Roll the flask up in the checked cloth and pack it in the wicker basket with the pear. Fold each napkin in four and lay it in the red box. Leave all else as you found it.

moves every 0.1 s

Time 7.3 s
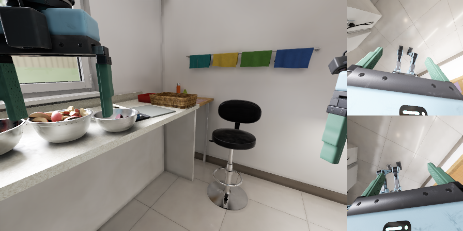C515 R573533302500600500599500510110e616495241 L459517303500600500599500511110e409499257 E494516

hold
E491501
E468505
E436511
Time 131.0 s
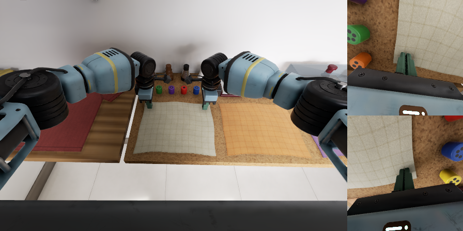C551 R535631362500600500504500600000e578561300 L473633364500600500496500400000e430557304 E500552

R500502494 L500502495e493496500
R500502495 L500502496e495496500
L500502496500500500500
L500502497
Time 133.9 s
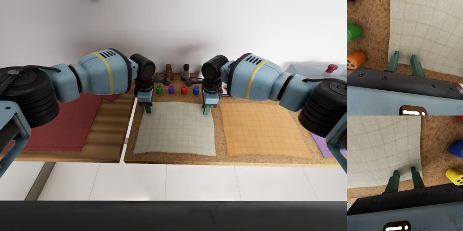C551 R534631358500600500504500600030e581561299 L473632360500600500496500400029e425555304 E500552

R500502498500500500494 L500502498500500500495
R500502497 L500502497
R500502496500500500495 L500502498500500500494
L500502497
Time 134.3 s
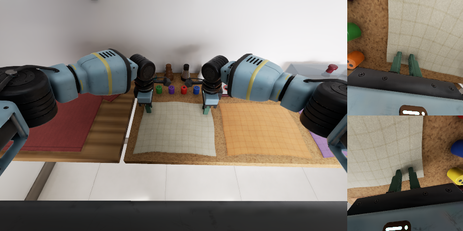C551 R534631357500600500503500600018e583561299 L473632359500600500496500400019e425555304 E500552

R500502498499500500494 L500502498500500500494
R500502497 L500502497
R501502498500500500489 L499502498500500500488
R501502497 L499502497
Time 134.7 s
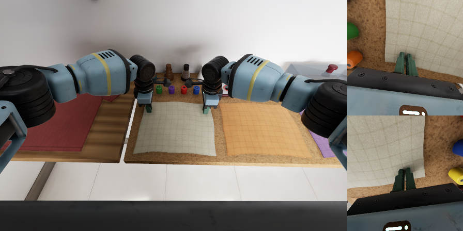C551 R534631356500600500503500600000e583561299 L473632358500600500496500400000e424554304 E500552

R500502497 L499502499
hold
L500502499
hold
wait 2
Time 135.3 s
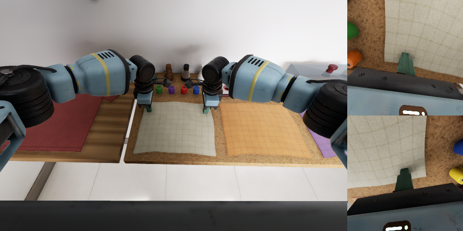C551 R534631356500600501503499600000e584561298 L473632358500600500496500400000e423554303 E500552

R500498504 L500498504
R500495508499500500530 L500494508500500500530
R500494508 L500493507
R500497503500500500540 L500497503500500500540
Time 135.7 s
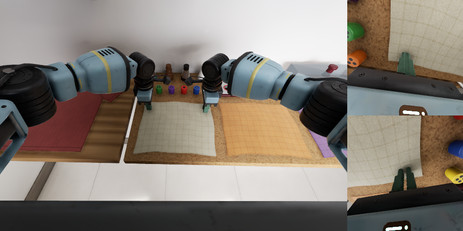C551 R534630358500600500503500600008e582560299 L473631360500600500496500400000e425554304 E500552

R500499500500500500540 L500499501500500500540
R500500500500500500530 L501500500500500500540
L500500500500500500540
L500501500500500500538
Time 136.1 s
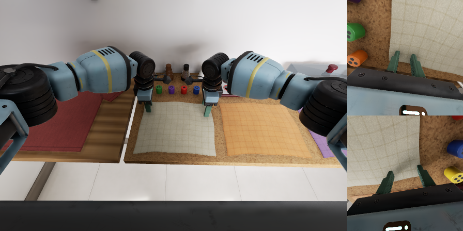C551 R534629358500600500503500600060e582560299 L473630360500600500496500400036e425554304 E500552

hold
hold
hold
hold
R500502500 L500501500
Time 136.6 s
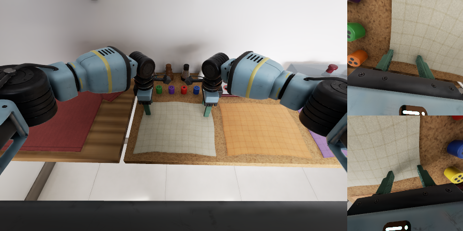C551 R534629358500600500503500600060e582560299 L473630360500600500496500400059e425554304 E500552

R500503500 L500503500
R500504500 L500504500
R500503500 L500504500
R500503500 L500503500
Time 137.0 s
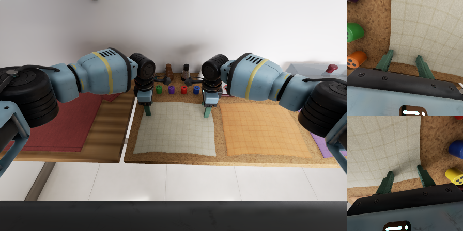C551 R534630358500600500503500600060e581561299 L473632360500600500496500400059e425555304 E500552

R500503500 L500503500
hold
hold
R501501500500500500496 L500500500500500500497
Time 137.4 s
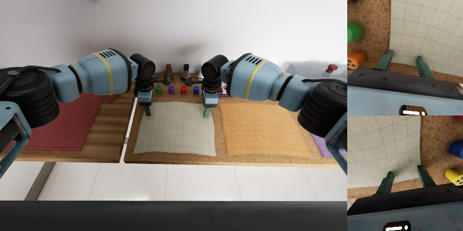C551 R534631358500600500503500600059e581561299 L473632360500600500496500400059e426555304 E500552

hold
hold
R500501500500500500497 L500500500500500500497
hold
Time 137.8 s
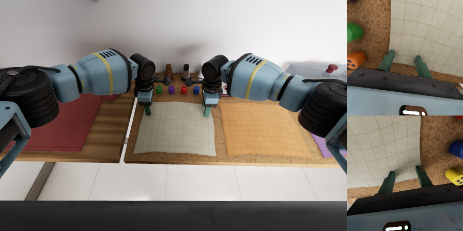C551 R534631358500600500503500600053e582561299 L473632360500600500496500400053e425555304 E500552

R500501500500500500496 L500501500500500500496
hold
R500501500500500500497 L500500500500500500497
hold
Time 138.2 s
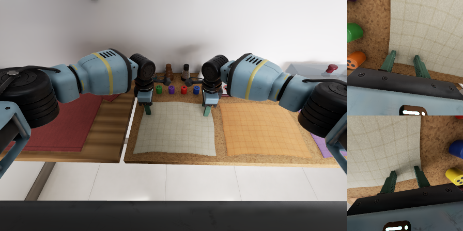C551 R534631358500600500503500600046e581561299 L473632360500600500496500400046e425555304 E500552

hold
R500501500500500500497 L500501500500500500496
hold
R500501500500500500496 L500500500500500500497
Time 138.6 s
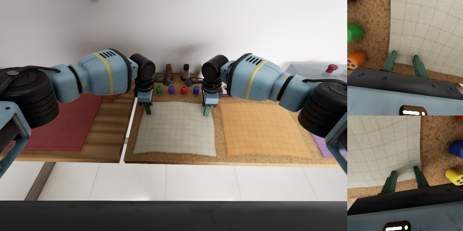C551 R534631358500600500503500600043e582561299 L473632360500600500496500400042e425555304 E500552

hold
hold
R500501500500500500497 L500500500500500500496
hold
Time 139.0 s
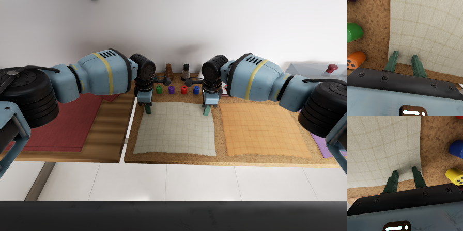C551 R534631358500600500503500600035e582561299 L473632360500600500496500400035e425555304 E500552

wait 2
L500501501
hold
R500501499 L500501498
R500501497 L500501497
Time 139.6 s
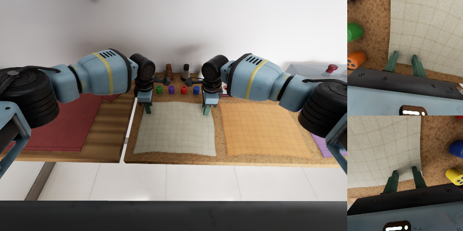C551 R534631358500600500503500600035e582561299 L473632360500600500496500400035e425555304 E500552

R500501496 L500501496
R500501495 L500501496
R500501495e502497500 L500501496
R500501496 L500501496
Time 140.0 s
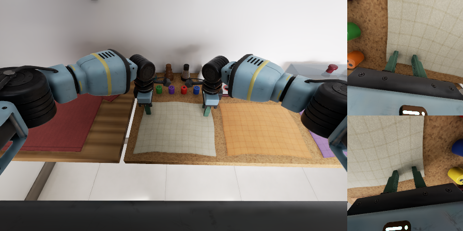C551 R534631357500600500504500600035e583560298 L473632359500600500496500400035e424555303 E500552

R500501496 L500501496
R499501496 L500501496
R499501496 L500501496
R500501496 L500501496
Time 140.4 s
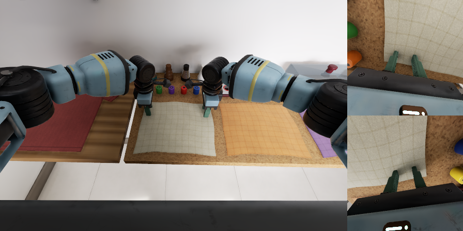C551 R534631356500600500504500600035e584560298 L473633358500600500496500400035e423555303 E500552

hold
hold
hold
R500499500 L500499500
R500496500 L500496500
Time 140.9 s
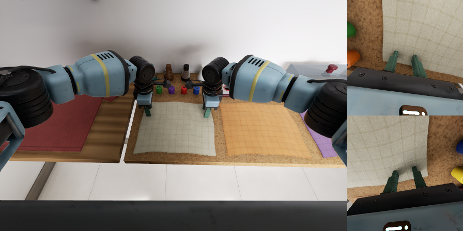C551 R534631355500600500503500600036e584560298 L473632357500600500496500400035e422555303 E500552

R500493501 L500493501e499493501
R500492501 L500493501e499492501
L500496500
hold
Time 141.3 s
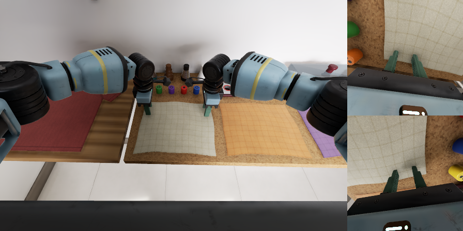C551 R534628355500600500503500600036e585559298 L473630357500600500496500400035e422552304 E500552

hold
hold
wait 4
R502501503500500500503 L502500504500500500504
R505501507500500500512 L505500507500500500512
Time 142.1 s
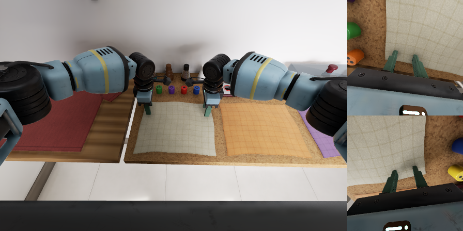C551 R535629355500600500503500600039e585559298 L473630358500600500496500400039e423552304 E500552

R508501511 L508501510
R510500513500500500508 L509501512500500500509
R509500512 L508501511
R506501509500500500504 L506501508500500500503
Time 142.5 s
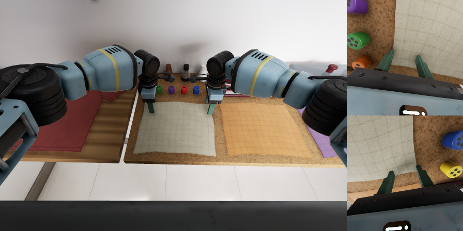C551 R539629361500600500503500600060e583559299 L477630363500600500496500400060e430554304 E500552

R503502505 L504501505
R502502502 L502502503
R501504501 L500504501
R501506501 L500506500
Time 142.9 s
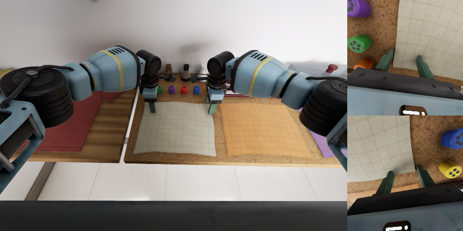C551 R539630362500600500503500600060e582560299 L478631364500600500496500400060e433555304 E500552

R500505500 L500506500
R500503500 L500504500
hold
R500502500500500500495 L500502500500500500495
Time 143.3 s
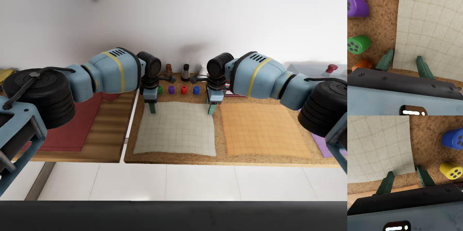C551 R540631362500600500503500600059e581561299 L478632364500600500496500400059e434556304 E500552

R500502499 L500502499
R500502498500500500496 L500502499500500500493
L500502498
R500502498500500500495 L500502498500500500495
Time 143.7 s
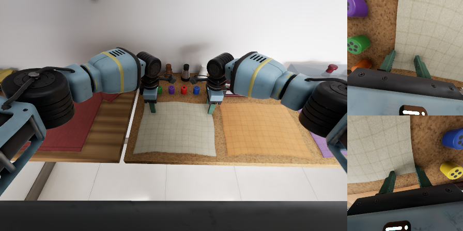C551 R539631362500600500503500600045e582561299 L478632363500600500496500400045e433556304 E500552

R500502497 L500502498
R500502497499500500496 L500502498500500500496
L500502497
R500502498500500500494 L500502497500500500496
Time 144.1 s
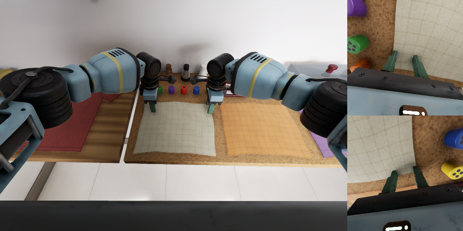C551 R539631361500600500503500600035e582561299 L478632362500600500496500400036e433556304 E500552

R501502497
R501502497499500500496 L500502498500499500495
R500502497
R500502498500500499494 L500502498500500500496
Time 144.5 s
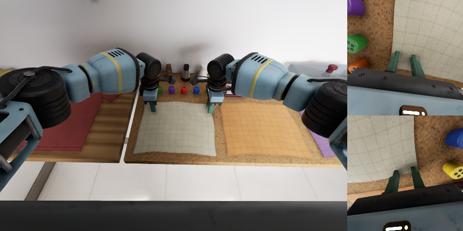C551 R539631360500600500503500600025e583561298 L478632362500600500497500400025e432556304 E500552

R500502497 L500502497
hold
hold
L500501498
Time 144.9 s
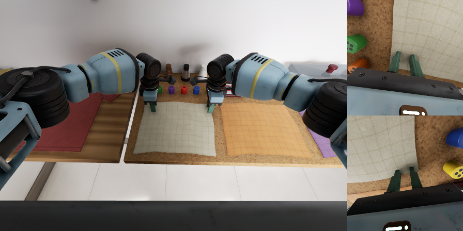C551 R539631360500600501503499600024e584560298 L478632361500600500497500400024e431556304 E500552

R500501498 L499500498
R500501497 L500500498
R500500496 L500500498
L500500497
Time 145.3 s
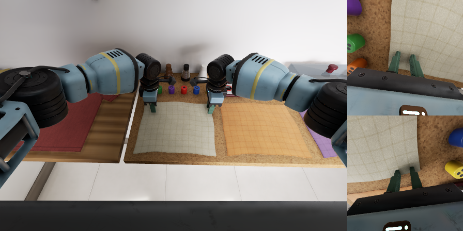C551 R539631359500600500503500600025e584560298 L478632360500600500497500400025e430555304 E500552

R501500498
R500500497 L500499498
R500500497 L500499498
R500500498 L500500498
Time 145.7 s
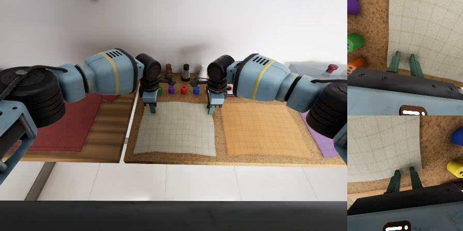C551 R540631358500600500503500600025e585560298 L478632360500600500497500400025e429555304 E500552

R500500498 L500501498
R500500498 L500500497
R500500498 L500500497
R500500498 L500500498
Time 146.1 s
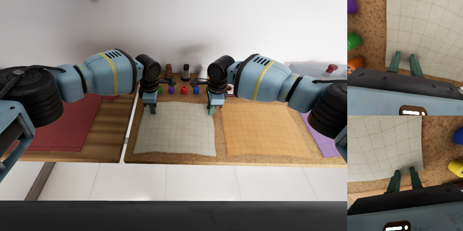C551 R539631357500600500503500600025e586560298 L478632358500600500497500400025e428555304 E500552

R500500498 L500500498
R500500498 L500500498
R500500497e502496500 L500500498
L500500497
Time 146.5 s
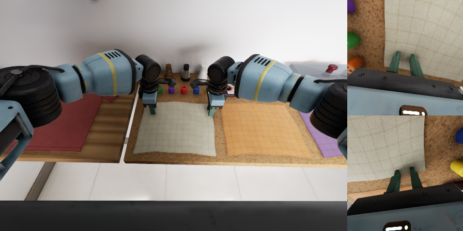C551 R539631356500600500503500600025e587560297 L478632358500600500497500400025e427555304 E500552

R500499498 L500500497
R500501497 L500500498
R500500498 L500500498
R500500498 L500500498
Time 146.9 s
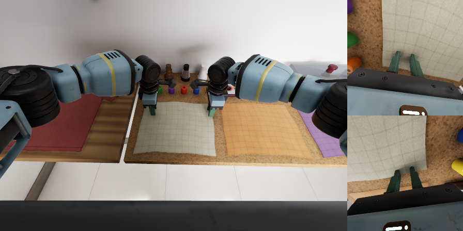C551 R539631355500600500503500600025e588559297 L478632356500600500497500400025e426554304 E500552

R500500497 L500500498
R500500497 L500500498
R500500498 L500500498
R500500498 L500500498
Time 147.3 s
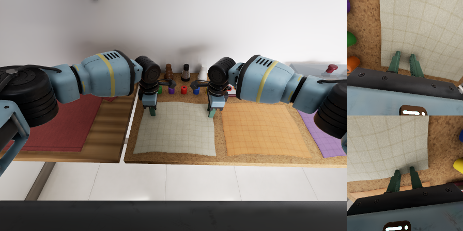C551 R539631354500600500503500600025e589559297 L478632356500600500497500400025e425554304 E500552

R500500498 L500500497
R500500498 L500500497
R500500498 L500500498
R501500497 L500500498e499496500
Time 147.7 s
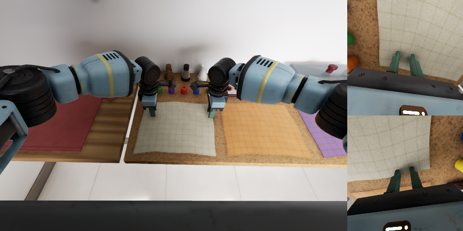C551 R539631353500600500503500600025e589559297 L478632355500600500497500400025e424554304 E500552

L500500498
R500500498 L500499498
R499500497 L500500497
L500500498
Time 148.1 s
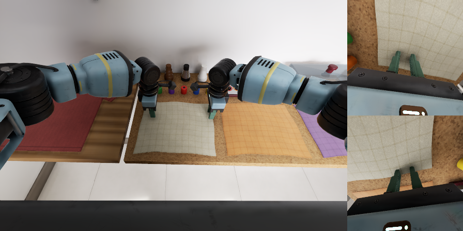C551 R539631352500600500503500600025e590559296 L478632354500600500497500400025e424553304 E500552

R500499498 L500500498
hold
hold
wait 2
R500496499500500501503 L500496499500500500503
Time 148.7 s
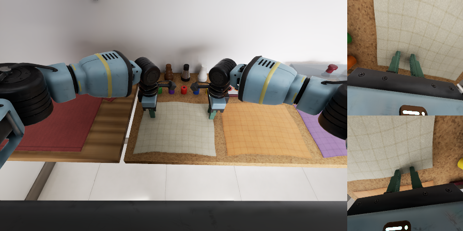C551 R539630351500600500503500600025e591559296 L478632353500600500497500400025e423553304 E500552

R499491497500500501509 L499490498500500500508
R498483495500500500500 L497481496
R497477493500500499506 L497476493500500500507
R497474491 L496472491
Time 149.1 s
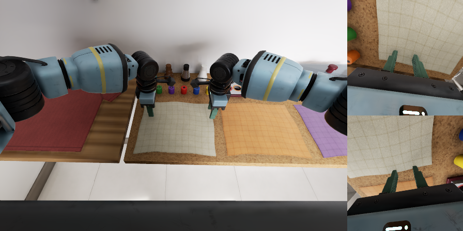C551 R539623349500600500503500600040e593556296 L477624352500600500497500400040e420549303 E500552

R497474489500500500503 L496472489500500500503e486481498
R497474487 L496473489e486481497
R497474486499500500503 L495474487500500500503e486483496
R496475485 L494474485
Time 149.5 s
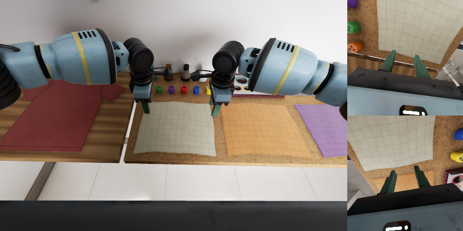C551 R537612344500600500503500600046e596551295 L475612346500600501497501400046e413541302 E500552

R496476484500500500503 L494475484499500500503
R496478483e508487497 L494477482
R497479483 L495479482
R498485487 L496485486
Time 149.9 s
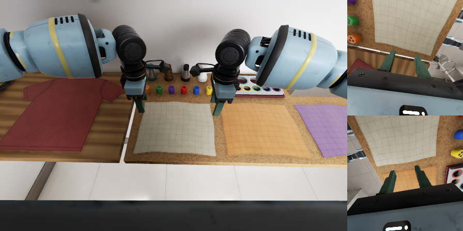C551 R535602336500600501503499600049e600545294 L472602339500600500497500400049e406535300 E500552

R498492492 L498491491
R499496496 L499496496
hold
hold
